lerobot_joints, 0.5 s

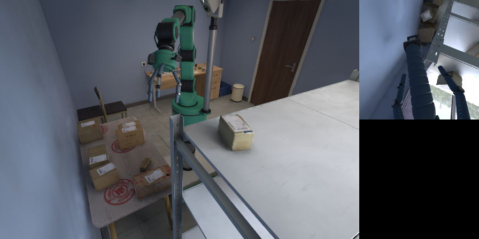R joints -49 10 5 86 3 43 85, 569 648 855, 36 48 -80, -49 -63 -60, 121. Torso joints 278. Camera 843 1281 1190, -42 -73 -53, -87 50 0
{"j1.pos": -49.5, "j2.pos": 9.5, "j3.pos": 4.6, "j4.pos": 85.6, "j5.pos": 3.2, "j6.pos": 43.5, "j7.pos": 85.4, "grip.pos": 94, "t1.pos": 278.1}

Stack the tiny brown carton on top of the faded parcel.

{"j1.pos": -42.8, "j2.pos": 2.1, "j3.pos": 9.6, "j4.pos": 98.1, "j5.pos": 1.3, "j6.pos": 34.6, "j7.pos": 87.7, "grip.pos": 90, "t1.pos": 278.0}
